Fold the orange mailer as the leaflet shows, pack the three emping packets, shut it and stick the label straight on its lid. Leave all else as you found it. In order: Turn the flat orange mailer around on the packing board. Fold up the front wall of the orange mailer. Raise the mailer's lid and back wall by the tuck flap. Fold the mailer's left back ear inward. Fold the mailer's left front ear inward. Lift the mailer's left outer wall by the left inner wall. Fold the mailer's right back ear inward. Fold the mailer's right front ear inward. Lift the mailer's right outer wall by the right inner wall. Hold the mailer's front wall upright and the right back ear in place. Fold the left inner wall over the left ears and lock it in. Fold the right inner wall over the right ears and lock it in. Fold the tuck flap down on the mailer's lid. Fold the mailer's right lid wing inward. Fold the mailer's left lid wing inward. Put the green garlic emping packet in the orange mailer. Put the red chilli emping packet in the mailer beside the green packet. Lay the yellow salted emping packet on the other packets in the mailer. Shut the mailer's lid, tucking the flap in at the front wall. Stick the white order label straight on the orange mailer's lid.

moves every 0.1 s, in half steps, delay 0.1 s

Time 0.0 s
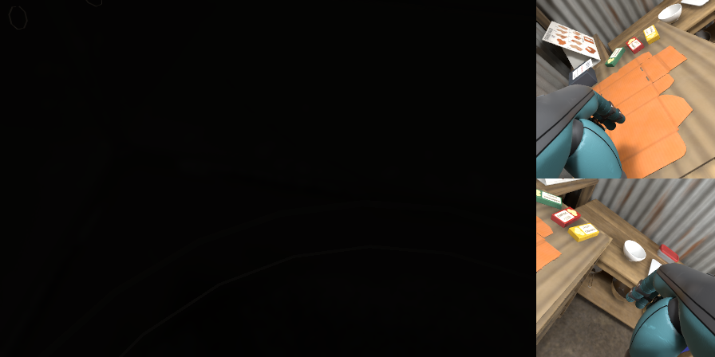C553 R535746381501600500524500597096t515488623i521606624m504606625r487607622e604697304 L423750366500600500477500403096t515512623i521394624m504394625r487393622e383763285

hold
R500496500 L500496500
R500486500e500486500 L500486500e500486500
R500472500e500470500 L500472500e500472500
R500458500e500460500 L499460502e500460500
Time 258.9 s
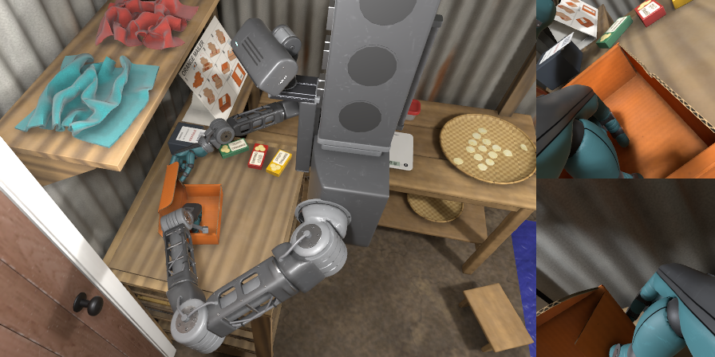C553 R423767453481537409404513525010t515529624i516566625m507543571r490541563e536745531 L438797422500600500493500400020t515478624i515429625m507457574r490460566e462727316

R494502510496460500500i499500500e467512481
R490500508493446500500m500500501r500500501e449530456
R489498507490438501500t500498500m500500502r500500502
R488498509490436501500t500497500r500500502
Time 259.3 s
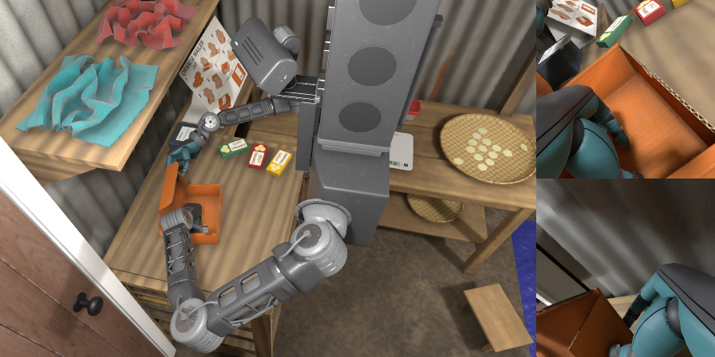C553 R422768455507534406401514498010t515529624i515566625m507543572r490540564e530747527 L438797422500600499493499400019t515477625i515428625m507457574r490460566e462726317

R490500513490438501500m499500502 Lt502496499
R491502518493454500500t500499500
R494502522497474501500
R492504530500490500500 Lt502496499
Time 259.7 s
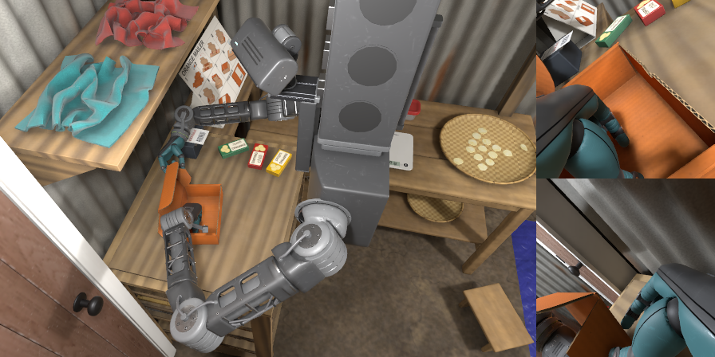C553 R421767457544528415410512457013t515527624i515566625m506543574r490540566e511746516 L438797422500600500493499400020t515477625i515429625m507457574r490460566e462726317

R486506531
R489506522
hold
R502502501
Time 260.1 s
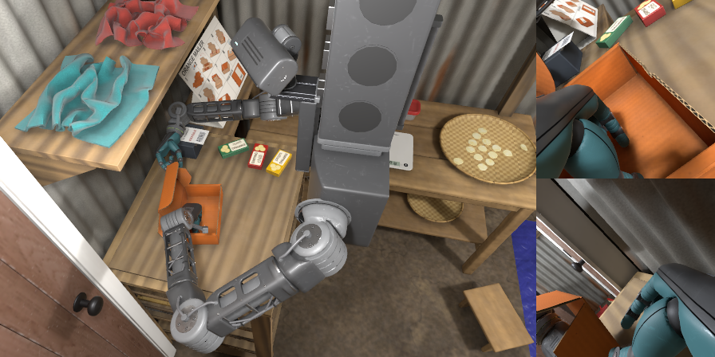C553 R418767463548528417412512453013t515527624i515566625m506543574r490540566e505744514 L438797422500600500493500400020t515478624i515429625m507457574r490460566e462727316

hold
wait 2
R526504506506492517500t500492500i500509500 L509502496t501494500i500505500
R552506510514484536500 L509478496501496498500t500495500
R569506509519478546500 L505450499511480493500t499500500i500502500
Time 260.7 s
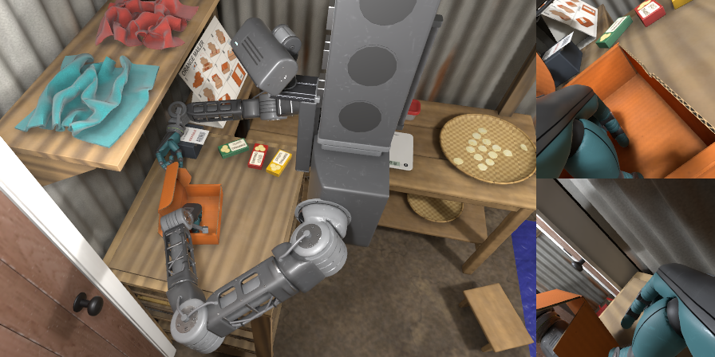C553 R420768464548531418413508452015t515525624i515568625m506543574r490540566e507744515 L439797422500600500493500400017t516475624i515429625m507457574r490460566e462727316

R572504504522476553500e564502545 L497430493523464488500t500496499i501505499m500500499r500499499
R578506498523476555500 L495428474532456482500t500502500i500501500m499500500
R578508490526476555500 L493428454536454475500t500497500i500504499m500500499r500500499
R570510476527474553500 L485428435538456471500t500494499i501507498m500500497r500500497
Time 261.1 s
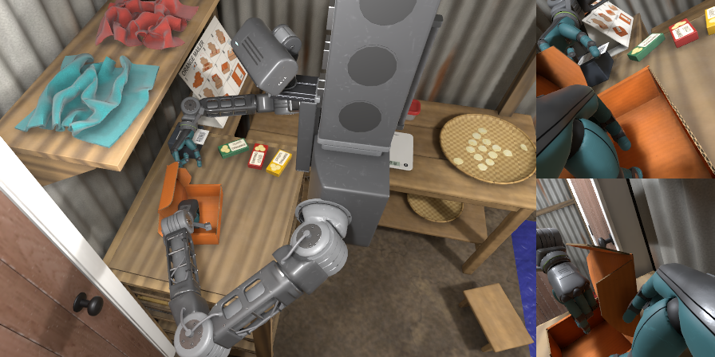C553 R437770465541564435425483436025t515519624i515575625m506543574r490540566e524745527 L439782419508598519520517403012t515473624i515434625m506457574r490459565e469723301

R563512465529472552500 L482426424541458471500t500491498i501509498e570468409
R552516452531472549500 L473426416542460469500t499502501i499496501m500500502r500500502e575468417
R539520442533470546500 L462428415541462466500i499493502m500500502e573474432
R525526434535466542500 L447436422540466461500m500500502e558486453
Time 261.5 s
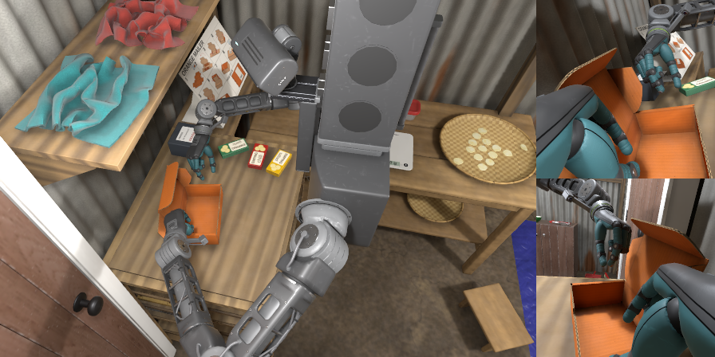C553 R448773459525586456445475420025t515519624i515575625m506543574r490540566e531744530 L436768407517587546549533419003t515467623i516440624m506457572r490460564e481718287

R515534432538464539500 L436446432539470458500m500500501
R506544439536462538500 L431464447533476457500
R502554450534460537500 L432486462526478457500
R499558462529462534500 L435510480521480457500
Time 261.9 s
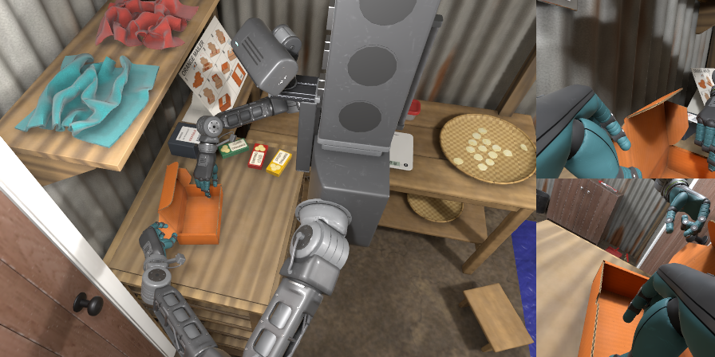C553 R451781447505599485475486404025t515519624i515575625m506543574r490540566e526746527 L424756393526565571575533442012t514472625i515434625m507457574r490460566e490718281

R499556474523466528500 L441532493518480455500
R500550488513480517500 L448554506514478453500e480546534
R499542497503492507500 L454566519513474452500e484554539
R502536501 L472568532510472452500e487544534
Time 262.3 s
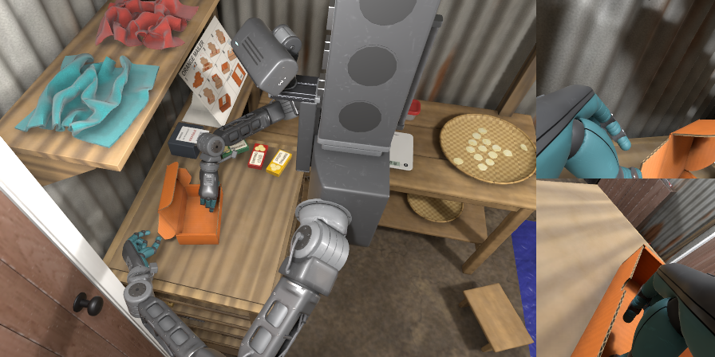C553 R450794441486599500500500400025t515519624i515575625m506543574r490540566e523749522 L410763392533542584591508460012t514472625i515434625m507457574r490460566e485728289

R502528501 L485556537507474460500e485524526
R500524500 L493532524503484476500e489508514
R502524501 L498512508e495500504
R502526501
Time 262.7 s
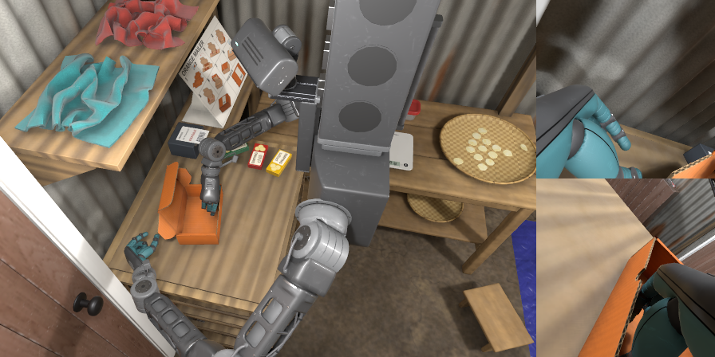C553 R450797441485599500500500400026t515518624i515575625m506543574r490540566e523750522 L407772398529530591596487474012t514472625i515434625m507457574r490460566e483731292

hold
Ri500501501
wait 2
Ri499502501
hold
Rt500502501 L501498498
Ri499503501
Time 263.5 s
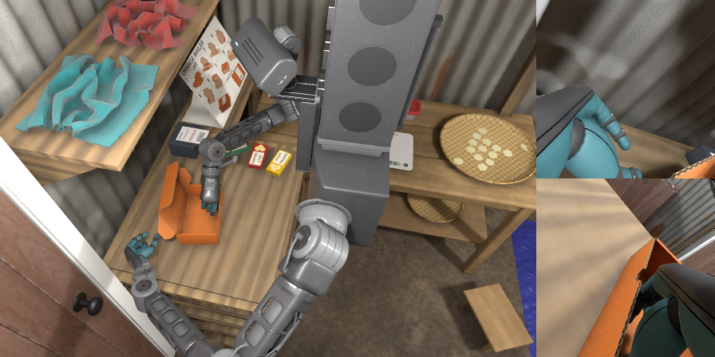C553 R450797441485599499500499400026t515517624i515574625m506543574r490540566e523750522 L407772398529531591596487474012t514472625i515434625m507457574r490460566e483731292

hold
Rt500502500
Ri499503500
L507498500
Ri499504500 L521496501
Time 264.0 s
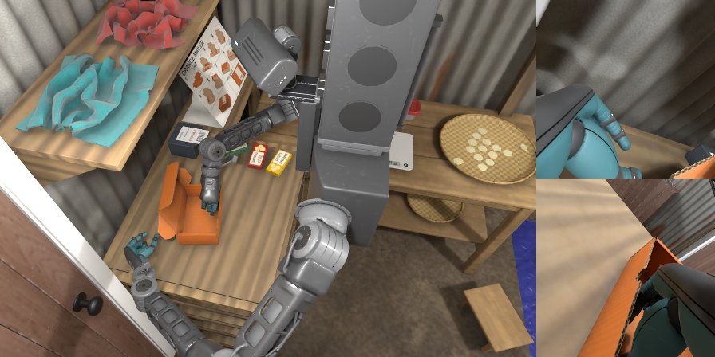C553 R450797441485599500500500400025t515518624i515575625m506543574r490540566e523750522 L407771398529531591596487474012t514472625i515434625m507457574r490460566e483731292

Rt500502500 L542490500500498504500
L568484496500498519500
L572486496501500526500
L562494502499498525500t501501500
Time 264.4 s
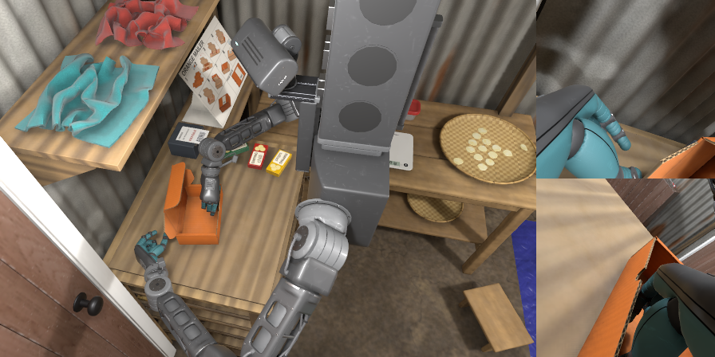C553 R450797441485599500500500400026t515518624i515575625m506543574r490540566e523750522 L419769398524534591597498475010t515471624i515434625m507457574r490460566e491730286

L547498507499496521500t501503500
L542504508502492515500
L535506512503492511500t501505501
L530506516501492505500t501506501
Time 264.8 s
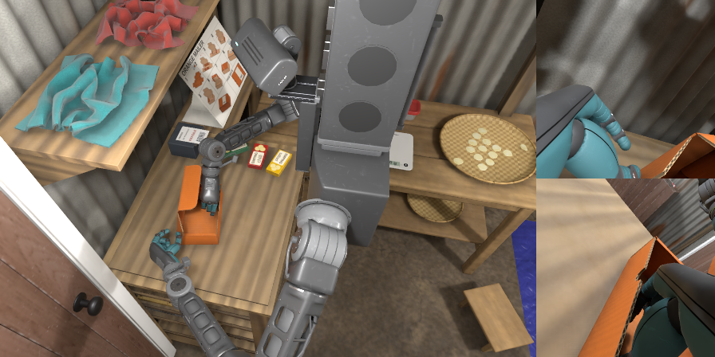C553 R450797441485599500500500400025t515519624i515575625m506543574r490540566e523750522 L427769399515536592597510480008t515469623i515434625m507457574r490460566e499734284

L520502514502494501500t501507501
Ri500504501 Lt501508501
hold
L503502502500500500500t502507502
